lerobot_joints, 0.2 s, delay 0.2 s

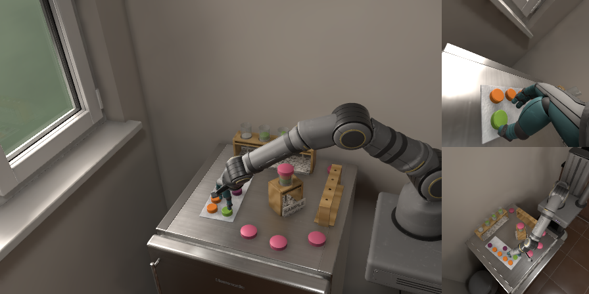R joints -24 47 -13 80 -35 40 85, 612 58 58, -1 0 -100, 71 -70 0, 46, tips 13 10 105, 17 69 106, 3 69 106. Torso joints 574. Base. Camera 177 933 906, 37 -75 -55, -92 -39 -8
{"j1.pos": -23.7, "j2.pos": 47.2, "j3.pos": -13.2, "j4.pos": 79.6, "j5.pos": -35.2, "j6.pos": 40.4, "j7.pos": 85.0, "grip.pos": 57, "thumb_x.pos": 12.9, "thumb_y.pos": 10.2, "thumb_z.pos": 104.7, "index_x.pos": 17.5, "index_y.pos": 68.8, "index_z.pos": 106.0, "middle_x.pos": 3.1, "middle_y.pos": 68.7, "middle_z.pos": 105.6, "t1.pos": 574.0, "forward.pos": 0.0, "left.pos": 0.0, "turn_left.pos": 0.0}

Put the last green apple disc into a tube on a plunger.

{"j1.pos": -24.1, "j2.pos": 51.3, "j3.pos": -14.1, "j4.pos": 78.6, "j5.pos": -35.6, "j6.pos": 38.1, "j7.pos": 87.7, "grip.pos": 57, "thumb_x.pos": 12.9, "thumb_y.pos": 10.3, "thumb_z.pos": 104.7, "index_x.pos": 17.4, "index_y.pos": 69.0, "index_z.pos": 106.0, "middle_x.pos": 3.2, "middle_y.pos": 69.5, "middle_z.pos": 105.5, "t1.pos": 574.1, "forward.pos": 0.0, "left.pos": -0.3, "turn_left.pos": 0.0}
